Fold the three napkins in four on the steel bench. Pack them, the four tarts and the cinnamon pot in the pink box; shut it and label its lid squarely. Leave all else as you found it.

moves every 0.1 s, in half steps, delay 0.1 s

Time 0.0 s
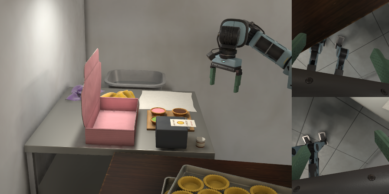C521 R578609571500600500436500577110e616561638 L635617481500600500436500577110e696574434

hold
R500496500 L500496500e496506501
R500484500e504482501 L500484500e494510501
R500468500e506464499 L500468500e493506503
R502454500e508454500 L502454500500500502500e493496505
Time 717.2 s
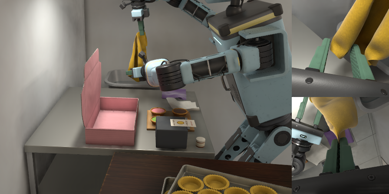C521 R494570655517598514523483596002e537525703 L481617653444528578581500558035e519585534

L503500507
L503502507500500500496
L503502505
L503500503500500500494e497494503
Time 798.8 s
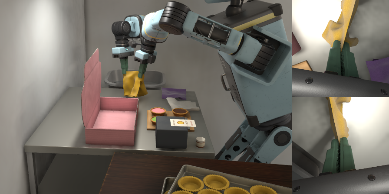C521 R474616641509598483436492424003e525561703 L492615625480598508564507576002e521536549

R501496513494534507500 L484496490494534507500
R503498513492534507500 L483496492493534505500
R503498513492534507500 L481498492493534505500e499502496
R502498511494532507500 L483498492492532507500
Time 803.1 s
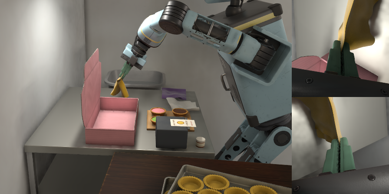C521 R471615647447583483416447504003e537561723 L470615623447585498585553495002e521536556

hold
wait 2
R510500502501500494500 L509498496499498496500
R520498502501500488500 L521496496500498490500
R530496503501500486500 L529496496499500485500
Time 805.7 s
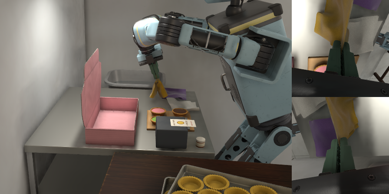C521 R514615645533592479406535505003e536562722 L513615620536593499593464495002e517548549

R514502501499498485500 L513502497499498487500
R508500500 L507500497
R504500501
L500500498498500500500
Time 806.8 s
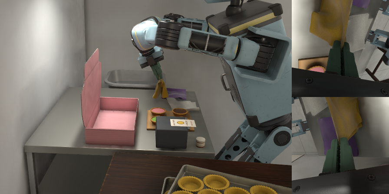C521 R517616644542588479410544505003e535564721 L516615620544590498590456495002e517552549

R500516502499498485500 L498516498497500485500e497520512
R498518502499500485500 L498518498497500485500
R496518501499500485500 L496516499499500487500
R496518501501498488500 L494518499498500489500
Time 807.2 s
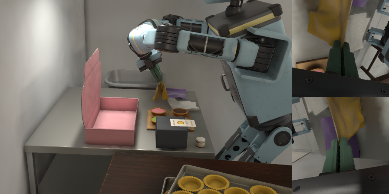C521 R517618644549585478414551505003e534565719 L516618620552586498586448495002e516555551

R491512502500498492500 L490512498500500492500
R487510501499498494500 L486510497
R481508502 L480508500498498498500
R477508503 L476508499
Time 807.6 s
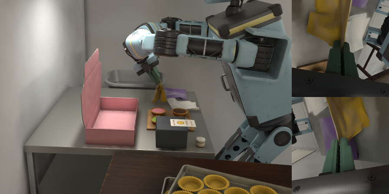C521 R515622645554581478418556505003e533568717 L514621620557582498582443495002e516560553

R473506502500498498500 L474508498498500498500
R471506502 L471506500
R473506502500498498500 L469506499498500498500
R473508502500500498500 L471508500
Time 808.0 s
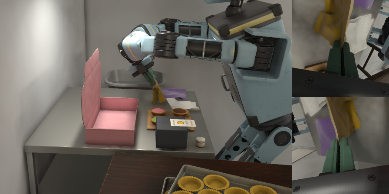C521 R509623645555580478418558505003e530569712 L508623621558581498581442495002e516563558

R473508502 L474510498498500502500
R473508502500498502500 L474508498499500506500e502496521
R473510502500498508500 L471510500498500508500
R473512502500498508500 L469510499498500508500
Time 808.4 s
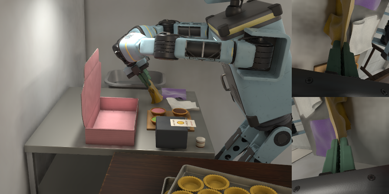C521 R503625645555581478418557505003e528570709 L502625621557582498582443495002e517564562

R473512502500498508500 L472512498498500508500
R475508503500498508500e496492491 L474510498500500510500
R479506502500500508500 L480508498
R485504501 L486506497499500506500
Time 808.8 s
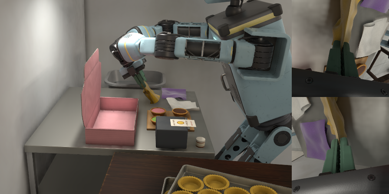C521 R498627646550584479415552505003e528570708 L497627621552585498585448495002e517565564

R493504503500498502500 L492504498
hold
hold
hold
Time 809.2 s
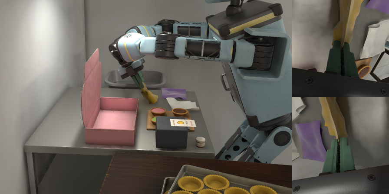C521 R496628646548585478413550505003e527570707 L495627621550587498586450495002e518565565

hold
hold
R494504501502500502500 L493504496498498502500
R487508501501500504500 L486508497499498506500
R483510502501498506500 L482514498498500508500
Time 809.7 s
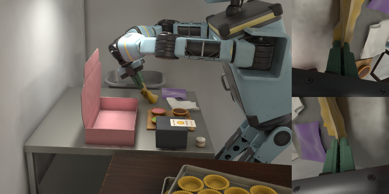C521 R495629646546586479413549505003e527570707 L494628621549587498587451496002e518565565

R481512502500498508500 L480516498498500508500
R479516502500498508500 L478516499498500508500
R477518503500498508500 L476516499500500510500
R477516503500500510500 L478516499500500510500
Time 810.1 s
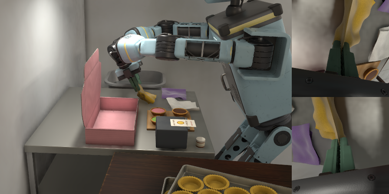C521 R491632646542588479410544505003e527571706 L490631621544590498590456495002e518567567

R479516502500500510500 L478516497500498510500
R483516502500498508500 L480516498498498510500
R483518502501498506500 L482518498498500510500
R483518502502500509500 L482520498498500508500
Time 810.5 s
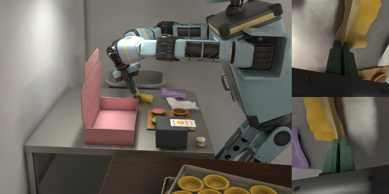C521 R486636646535591479407537505003e526572705 L485635622537593498593463495002e519568569

R484518500502500509500 L482520498500500508500
R485518503500498508500 L482518498500498510500
R485518501500498508500 L484518497498498510500
R487516501501500506500 L486516497498500508500
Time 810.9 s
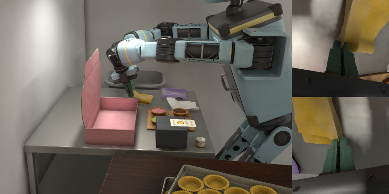C521 R483639646530593480405532505003e526573704 L482639622532595499595468495002e519570570

R487514501501500506500 L488514497499500506500
R491512502 L490512498499500506500
R495508503499498504500e498496500 L492510498
R497504503 L494504499500498502500
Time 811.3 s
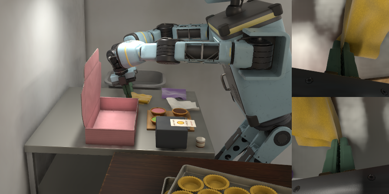C521 R481642646527594480404528505003e526575704 L480641622528596499596472495002e519571570

hold
R500502502 L498500498
hold
R500500500 L498498498
R502492500 L501492496
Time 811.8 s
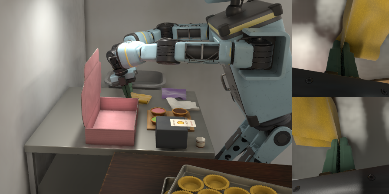C521 R481642646526594480404527505003e526574704 L480642622528596499596472495002e519572570

R504484501502500500500 L505484497500500502500
R508476502 L507474497502500502500e491470476
R512470501503498503500 L509470498502498502500e494464472
R512466501 L511466496502498502500
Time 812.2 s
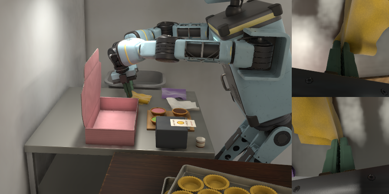C521 R482639646525595480404526506003e527572705 L481638622527596500596473495002e518568567

R514462501503498503500 L513462497502498502500
R514464501 L515464497502498502500
R516464501504498501500 L515464497502498502500
R518464500503498503500 L517464496501498504500
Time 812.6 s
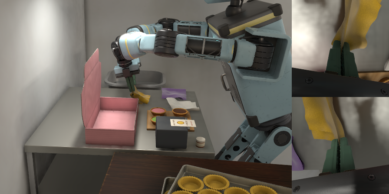C521 R485631646523596482403524506003e528568708 L484631622525597502597475495002e517561561

R519464498501498504500e509472516 L520464494501500504500
R523464497501498504500 L522462493499500504500
R526462493501498504500 L524460491499498506500
R528460492501500504500 L527460488499498506500e505456468
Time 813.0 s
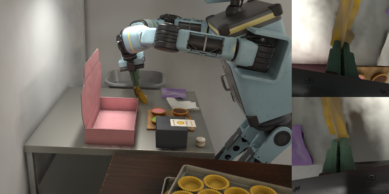C521 R490623645520597484402521505003e529563711 L489623621521598503598479495002e517555555

R529462490501500506500 L528460486499500506500e506456471
R529464490501498506500 L528464486499500506500e506464471
R529468490501498504500 L528468486501500506500e506466473
R525474487501500504500 L526474483
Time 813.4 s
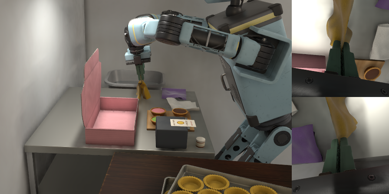C521 R496615642515598484401516505003e532557715 L495614618516599503599484494002e518545547

R524482485501500504500 L523480480499498504500
R523486480501498504500 L522486476499498506500
R520490474503498505500 L521490470501500506500
R520492464503498505500 L519492459501498504500
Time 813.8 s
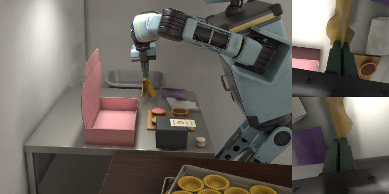C521 R501612639511598484401512506003e532556715 L500612614513599504599487495002e519541542

R521494453503498503500 L519492451501498504500
R520494447503498503500e482482459 L518494445501500504500e517482440
R519494441503498505500 L518494438501500504500e520482435
R516494438503500505500 L514494436502498502500e520490435
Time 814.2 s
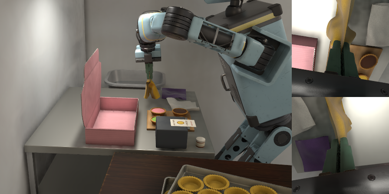C521 R505610627508599486401509505003e528552706 L504610602509599506599491494002e523537527

R514498437 L512496435502498502500e522494435
R509498441502498502500 L508498436e524496438
R505500442 L505498440500500502500
R500498445 L500498443
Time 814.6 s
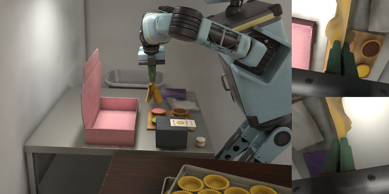C521 R507610614506599487400506505003e524551695 L506609589507599507600493495002e527537514

R500500445 L498500442
R498500442 L495500439
R497502440 L495500439e527502453
R494502441 L495500439e528500455
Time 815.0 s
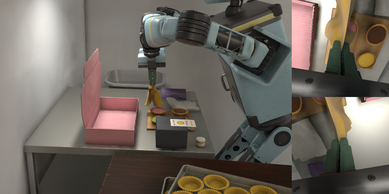C521 R506610601506599487400507505003e521552683 L505609577507599507600493495002e532538504

R494500443 L494500441
R495500448 L493500447
R493502456 L492500453
R491502465 L490500463
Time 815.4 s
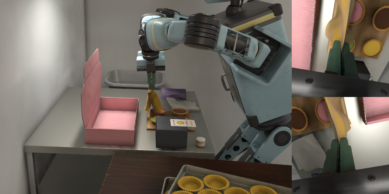C521 R504610591506599488400507505003e521552674 L503609567507599507600493495002e536539497

R491502474 L490500473
R489502483 L487502483
R484502490e501498484 L482502488
R475504494e501496484 L473504492
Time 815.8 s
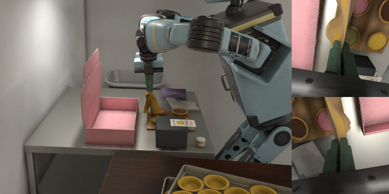C521 R502610586506599487400506505003e520553667 L501610562507600507600493495002e538541494

R468506495 L467504493
R464506496 L462506494e489502512
R462506498 L460506495e488496516
R463508500 L462506498
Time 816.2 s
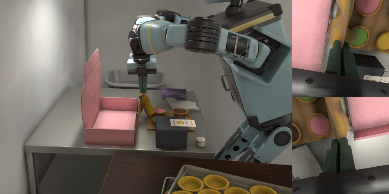C521 R495611585506599487400506505003e521554664 L494611560508599507600493495002e537542495

R465510501 L463506500
R467512501 L465510501
R469514503 L465512501
R469516503502500500500 L465516501501498504500
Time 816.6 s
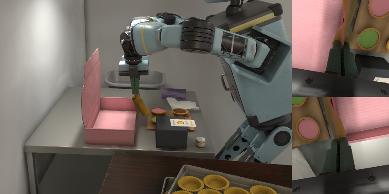C521 R487613585506599487400506505003e521556660 L486613560508600506600493495002e533543499

R467520503502500502500 L465518501
R469520501 L467518499499500504500
R473518502502498502500 L471518500499500504500
R479516504502498502500 L477512501
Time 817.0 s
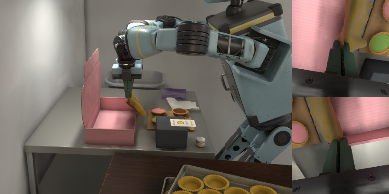C521 R480618585504599488400505505003e521560655 L479617561505600507600495495002e530547503

R485512503502500502500 L484508500
L490504500500500502500
L496502499
hold
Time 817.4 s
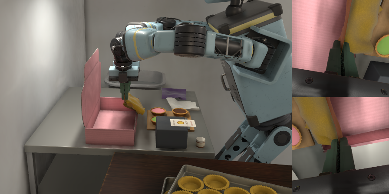C521 R478619585503599488400503506003e521561654 L477619561504600507600496495002e529548504

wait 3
R495508503500498502500 L494506499500500502500
R489514502 L490512500499500504500
R485520503502500502500 L485518501499500504500e494502509
R485524503503500505500 L484522500499500506500
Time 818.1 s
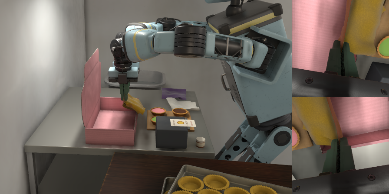C521 R476621585502599487400502505003e521562654 L475620561503600507600497495002e528548505

R485528503501498506500 L482526500501500506500
R483526502501498506500 L482526500501498506500
R483528502501500504500 L482526500501498506500
R485526503501500504500 L484524499499500506500
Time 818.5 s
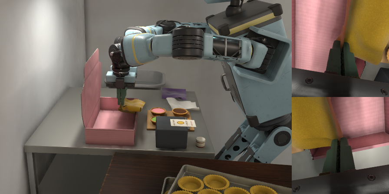C521 R473626586498599488400498505003e521565653 L472625561500600507600501495002e527550505

R485524503501500504500 L486524499499500506500
R487522501501498504500 L486522499499500506500
R491524502501498504500 L488522499501500506500
R491524502501500504500e501504496 L490520500
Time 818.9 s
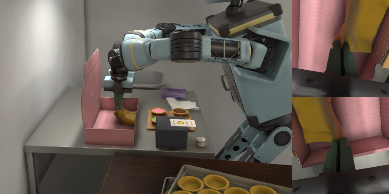C521 R470631586495599488400495505003e522568651 L469630561496600507600505495002e526553506

R491522502501500504500 L490520500499498504500
R489518504503500505500 L490518500499498506500
R491518502503500505500 L490516500501500506500e497502503
R489516502501500506500 L488516499501500506500
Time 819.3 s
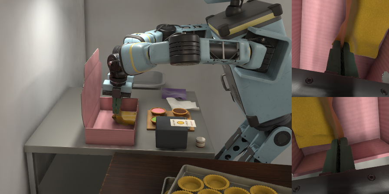C521 R468635586491599488400492505003e522569651 L467635561493599507600508495002e525556507

R489514504501498506500 L488514499501500506500
R487512503501498506500 L486512499500500508500
R485514503500500508500 L484510499498498508500
R485514503502500509500 L484510499500498508500
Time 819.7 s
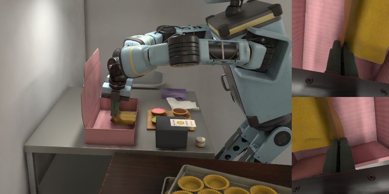C521 R465638586486598488401486505003e522571650 L464638561487599508599513495002e525557508

R485512503502500509500 L486510499500500510500
R487508503503500507500 L486508499500500510500
R489506504501500506500 L488506499
R491504502 L490504498499498504500
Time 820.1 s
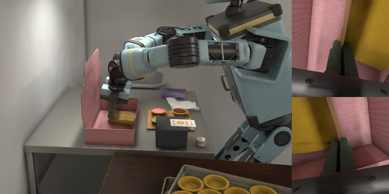C521 R463640586481597489402481505003e522572650 L462640562482598508598519495002e525558508

R495504503 L494502499499500504500
R499502504502500500500 L498500500500500502500
hold
R500500502
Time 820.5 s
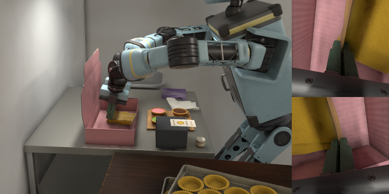C521 R462641586479597489402479505003e522572650 L461640562480598508598521495002e525558508

hold
hold
R497500503502498500500 L498500498500500502500
R495500503502498502500 L496500499499500504500
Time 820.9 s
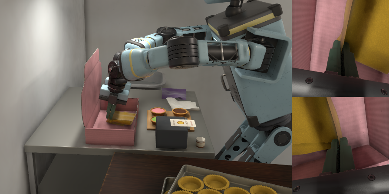C521 R462641586478597489402479505003e522572650 L461640562480598508598521495002e525558508

R493500503501500504500 L492502498499498506500
R493500503503500507500 L492502498501498506500
R491500502503500507500 L490500498501500506500
R491500502503500507500 L490500498500500508500
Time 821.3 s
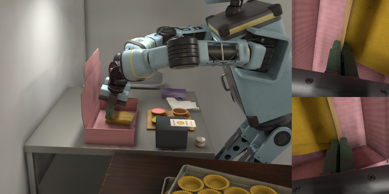C521 R460641586475596489403475505003e522572650 L459641562476597508597524495002e525558508

R491500504503500507500 L490502500500500508500
R489500504503500507500 L490502500500498508500
R489500504503500507500 L490502498499498506500
R493500503503500507500 L492500498499500506500
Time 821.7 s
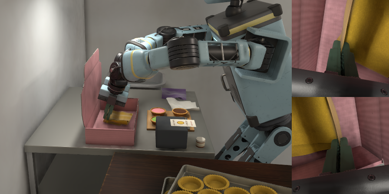C521 R458641586469595490405470505003e522572650 L457641562471595509595530495002e525558507

R495500503 L494500499
R495500503502500502500 L496500499501500504500
Le500494502
hold
